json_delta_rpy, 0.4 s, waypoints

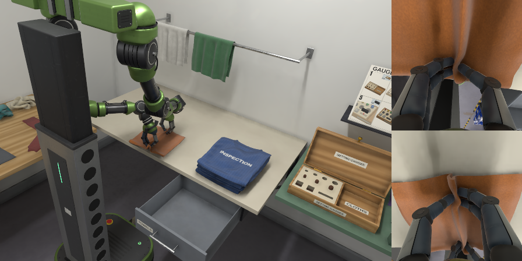R 566 6 822, 0 0 -100, 7 -100 0, 5, tips 0 -12 145, 12 9 146, -12 10 146. L 386 -12 822, 0 0 -100, 10 -99 0, 6, tips 0 11 144, 12 -13 145, -12 -13 145. Base. Camera -704 -974 1854, 72 44 -53, 56 -83 8

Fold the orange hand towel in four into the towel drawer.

{"right": {"position": {"x": 0.2, "y": 0.1, "z": 5.1}, "rotation": {"roll": 0.0, "pitch": 0.0, "yaw": -0.1}, "grip": 0.00, "thumb": {"thumb_x": 0.0, "thumb_y": 16.7, "thumb_z": -8.0}, "index": {"index_x": 0.0, "index_y": -13.0, "index_z": -5.5}, "middle": {"middle_x": 0.0, "middle_y": -13.4, "middle_z": -5.6}}, "left": {"position": {"x": -0.9, "y": 0.7, "z": 5.6}, "rotation": {"roll": 0.0, "pitch": 0.1, "yaw": 0.0}, "grip": 0.00, "thumb": {"thumb_x": 0.0, "thumb_y": -13.3, "thumb_z": -5.8}, "index": {"index_x": 0.0, "index_y": 11.6, "index_z": -4.6}, "middle": {"middle_x": 0.0, "middle_y": 11.8, "middle_z": -4.6}}, "base": {"forward": 0.0, "left": 0.1, "turn_left": 0.0}}
